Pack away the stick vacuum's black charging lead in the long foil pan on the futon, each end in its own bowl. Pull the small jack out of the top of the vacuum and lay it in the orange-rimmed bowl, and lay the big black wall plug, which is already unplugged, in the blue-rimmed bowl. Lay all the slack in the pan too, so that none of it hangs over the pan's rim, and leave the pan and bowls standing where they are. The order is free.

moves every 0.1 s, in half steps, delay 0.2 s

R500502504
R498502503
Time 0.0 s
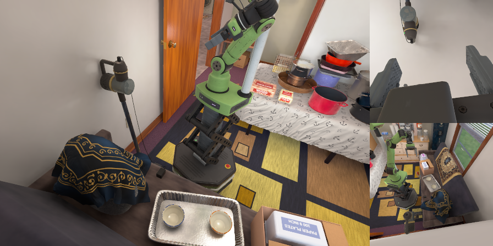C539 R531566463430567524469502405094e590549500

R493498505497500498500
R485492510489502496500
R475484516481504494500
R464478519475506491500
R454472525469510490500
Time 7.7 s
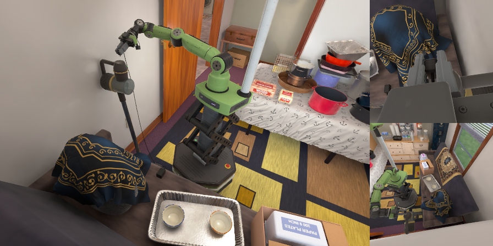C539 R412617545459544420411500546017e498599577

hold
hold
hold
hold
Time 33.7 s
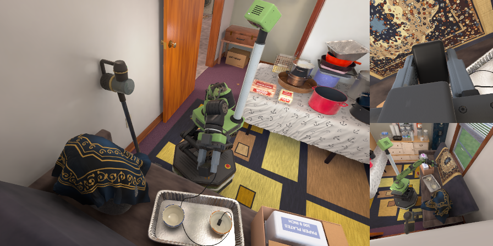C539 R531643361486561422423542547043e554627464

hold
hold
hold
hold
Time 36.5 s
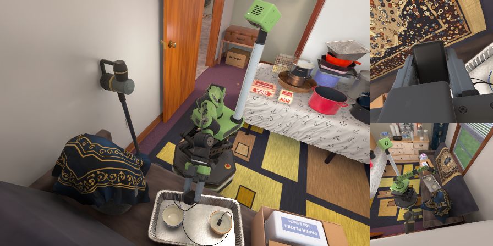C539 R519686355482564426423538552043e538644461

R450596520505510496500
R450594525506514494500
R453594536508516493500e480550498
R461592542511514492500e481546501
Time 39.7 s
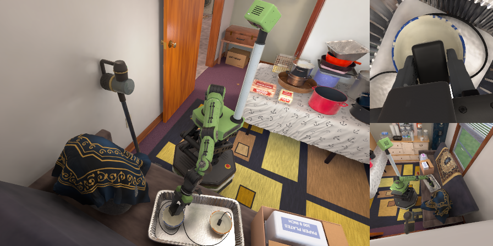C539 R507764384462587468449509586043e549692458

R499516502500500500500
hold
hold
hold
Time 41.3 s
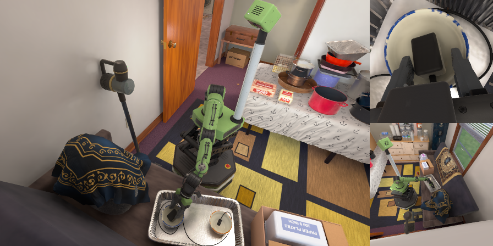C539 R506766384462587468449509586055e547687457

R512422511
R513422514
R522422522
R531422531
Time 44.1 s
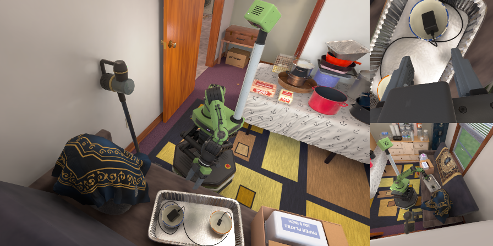C539 R526723399462587468449509585055e547631464

done
